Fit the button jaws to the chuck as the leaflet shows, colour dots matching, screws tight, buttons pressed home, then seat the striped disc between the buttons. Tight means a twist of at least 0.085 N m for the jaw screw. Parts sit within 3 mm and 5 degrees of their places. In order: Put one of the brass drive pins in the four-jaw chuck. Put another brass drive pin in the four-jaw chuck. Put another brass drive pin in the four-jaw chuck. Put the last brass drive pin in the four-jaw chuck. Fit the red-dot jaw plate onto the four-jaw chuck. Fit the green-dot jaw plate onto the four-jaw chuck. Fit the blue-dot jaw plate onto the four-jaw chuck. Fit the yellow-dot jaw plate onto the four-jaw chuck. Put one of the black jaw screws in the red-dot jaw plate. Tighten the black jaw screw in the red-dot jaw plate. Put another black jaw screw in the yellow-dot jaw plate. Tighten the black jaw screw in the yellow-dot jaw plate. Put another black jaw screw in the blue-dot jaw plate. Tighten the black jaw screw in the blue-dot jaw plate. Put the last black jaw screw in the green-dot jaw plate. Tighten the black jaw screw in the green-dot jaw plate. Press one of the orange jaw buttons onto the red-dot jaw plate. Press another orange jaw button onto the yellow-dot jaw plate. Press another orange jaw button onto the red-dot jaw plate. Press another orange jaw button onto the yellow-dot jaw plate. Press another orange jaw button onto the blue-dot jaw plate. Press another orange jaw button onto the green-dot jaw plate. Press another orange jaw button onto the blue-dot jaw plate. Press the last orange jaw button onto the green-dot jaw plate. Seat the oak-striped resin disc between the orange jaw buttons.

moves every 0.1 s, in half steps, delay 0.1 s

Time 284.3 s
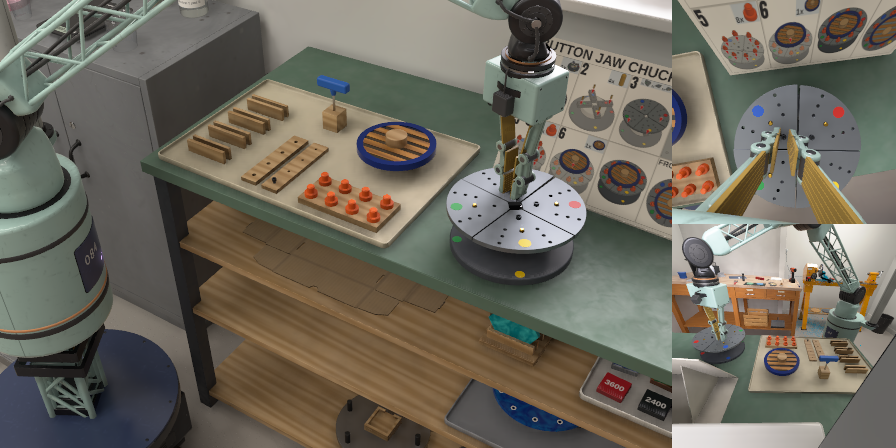C538 R574726564500600500567500426016e465598575

R500500500500416500500
R500500500500416500500
R500500500500416500500
R498500501500416500500
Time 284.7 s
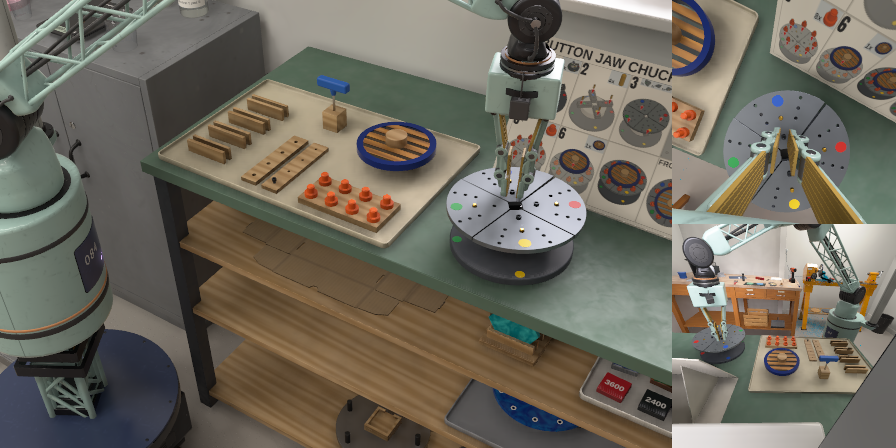C538 R574726564500600500598500478016e465598575

R500500500500418500500
R500500500500418500500
R500502500500418500500
R499500498500416500500
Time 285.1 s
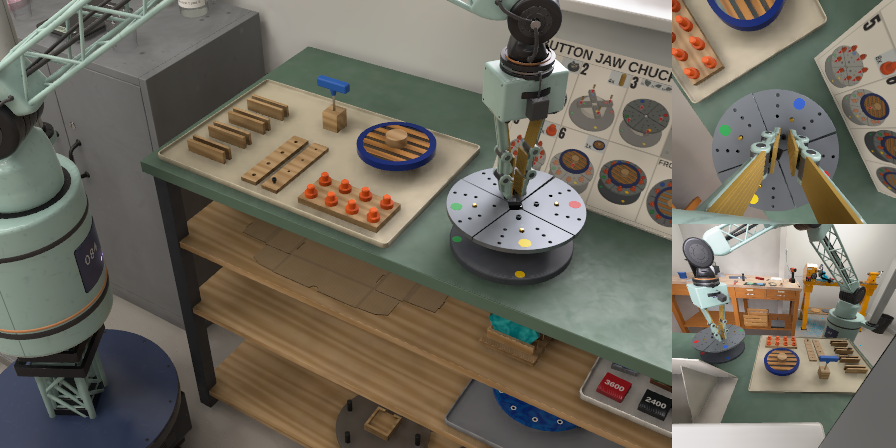C538 R574726564500600500593500537016e465598575

R499500498500416500500
R500500500500416500500
R500498500500416500500
R500500500498416501500
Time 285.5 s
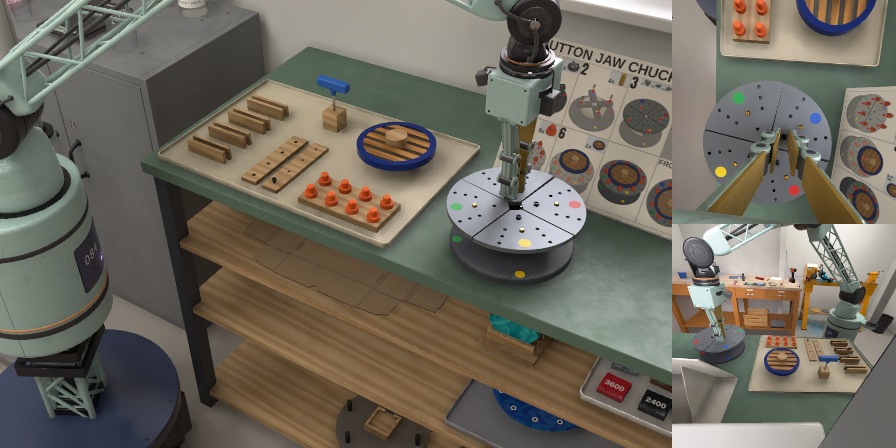C538 R574726564500600501556499583016e464598574

R500500500498416501500
R501500502500414500500
R500500500500414500500
R500500500500414500500
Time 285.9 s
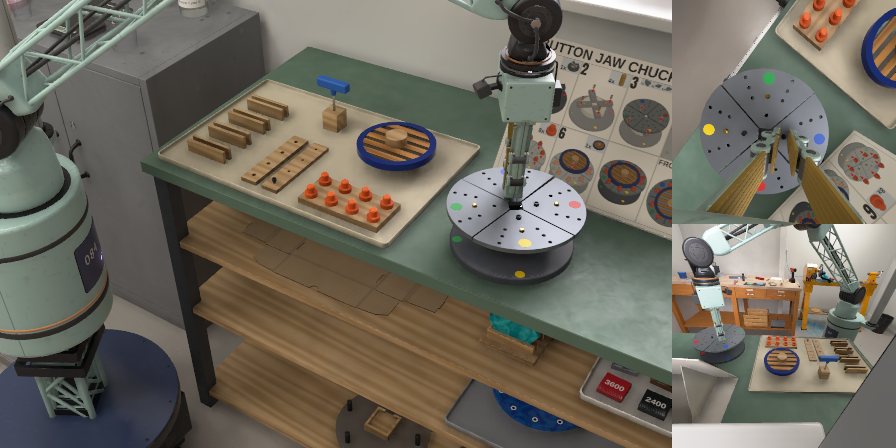C538 R574726564500600500497500600016e465598575

R500500500500414500500
R500500500500414500500
R500502500500414500500
R500500500500414500500
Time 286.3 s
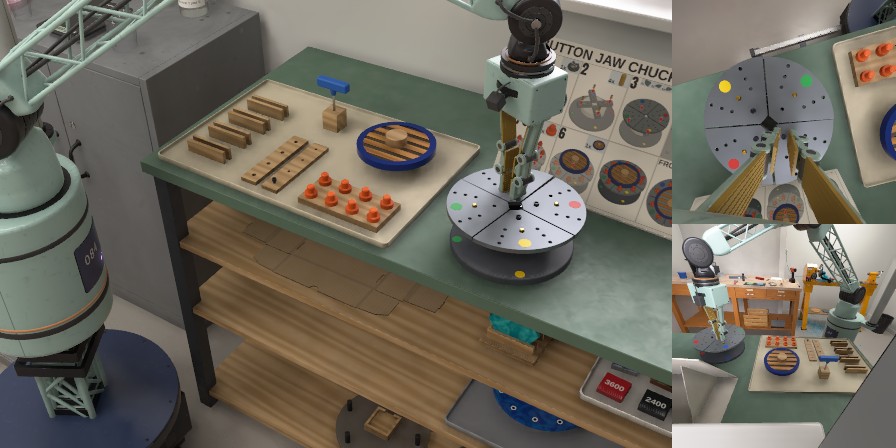C538 R574726564500600500440500580016e465598575

R500500500500412500500
R500500500500412500500
R500500500500414500500
R500500500500414500500
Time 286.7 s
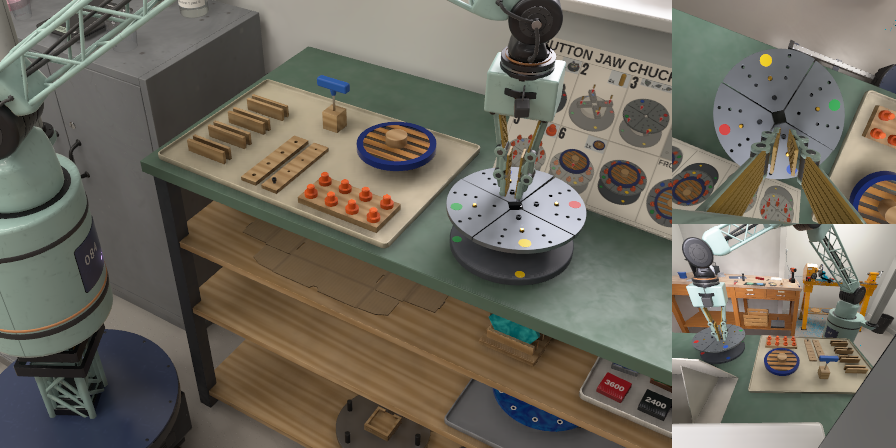C538 R574726564500600500404500529016e465599575

R500498500500414500500
R500500500500414500500
R500500500500412500500
R500500500500412500500
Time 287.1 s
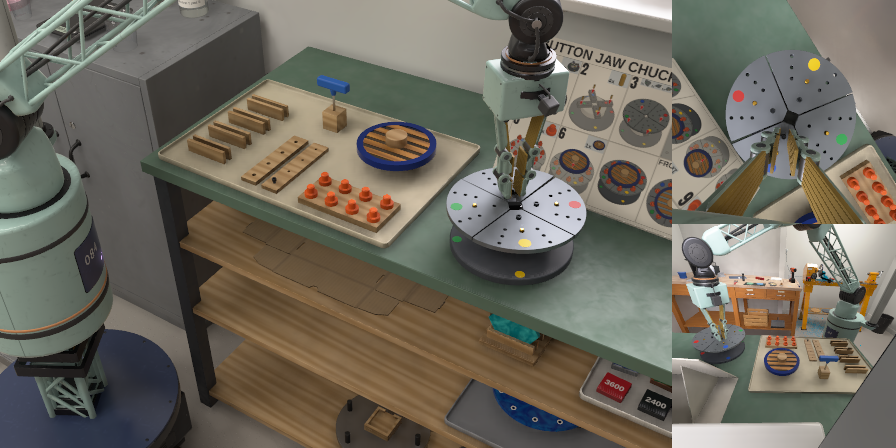C538 R574726564500600500405500468016e465599575

R500500500500414500500
R500500500500414500500
R500500500500414500500
R500500500500418500500
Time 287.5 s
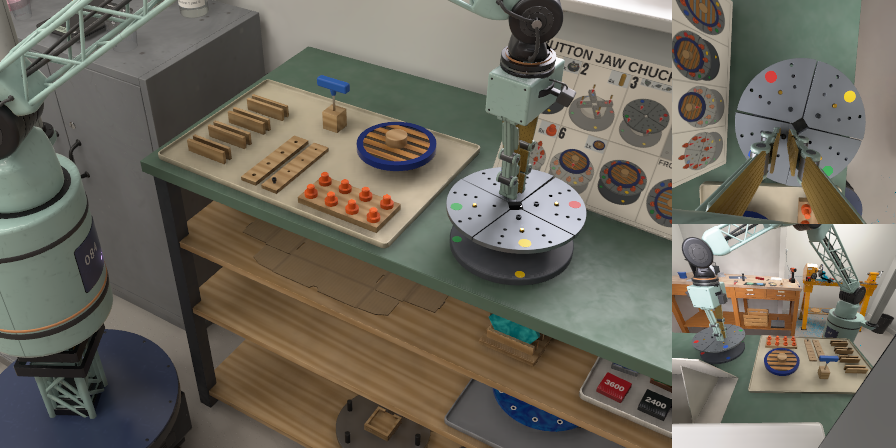C538 R574726564500600500442500418016e465599575

R500500500500448500500
hold
R500500500500498500500
hold
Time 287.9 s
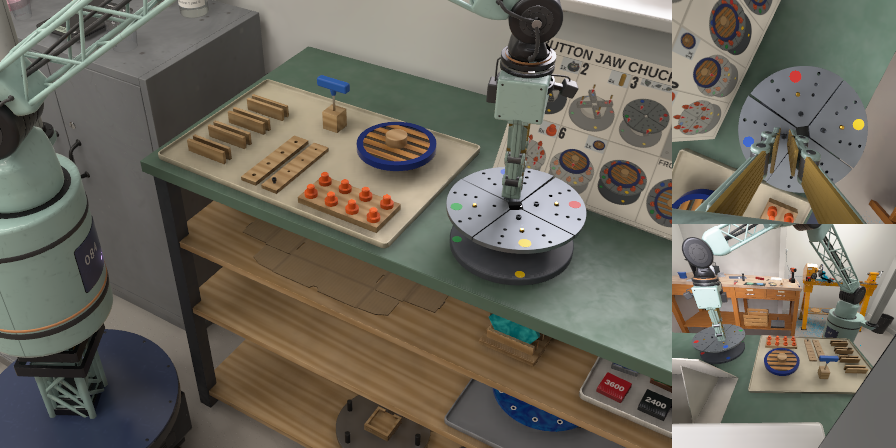C538 R574726564500600500470500405016e465599575

hold
R500500500500500500484
hold
hold
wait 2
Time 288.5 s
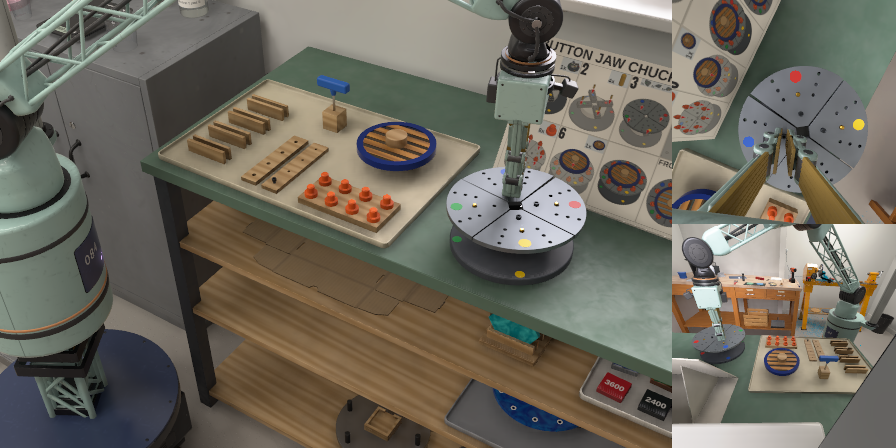C538 R574726564500600500470500404008e465599575

hold
R500500500500506500500
R500500500500536500500
R502500499500568500500
R502500499500584500500
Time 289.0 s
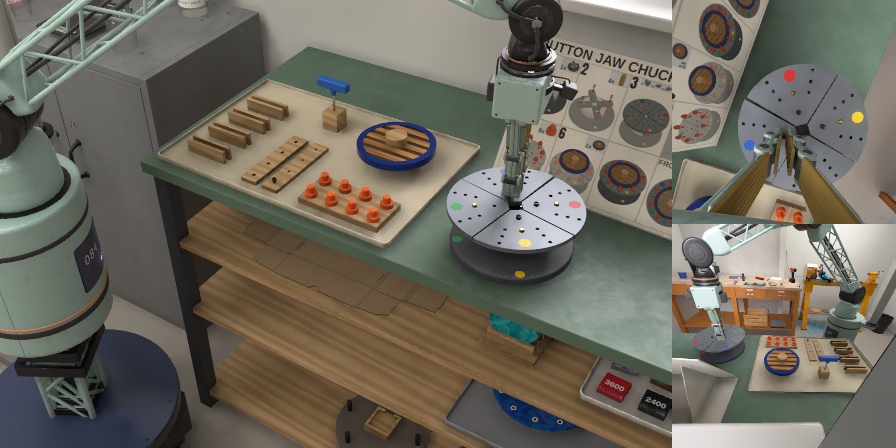C538 R574726564500600500455500411008e465599575

R502498499500586500500
R502498499500586500500
R502498499500586500500
R502498499500586500500
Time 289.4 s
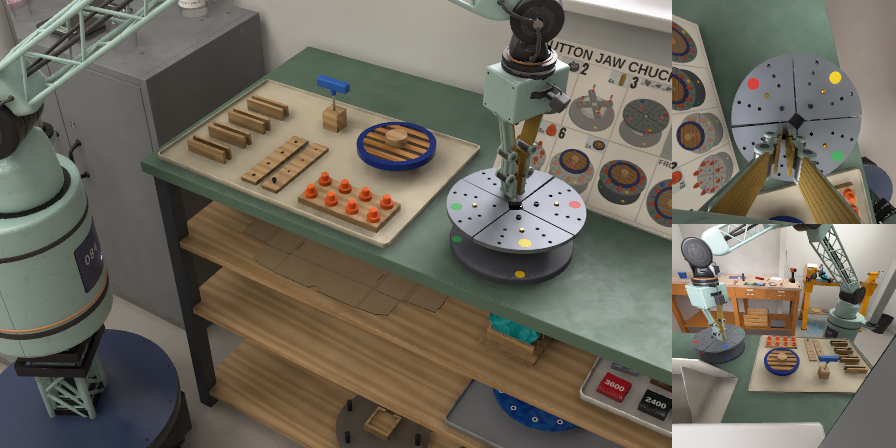C538 R574726564499600500411499453008e465599575

R500498500497586499500
R499498498497588499500
R499498498500586500500
R499498498503586501500
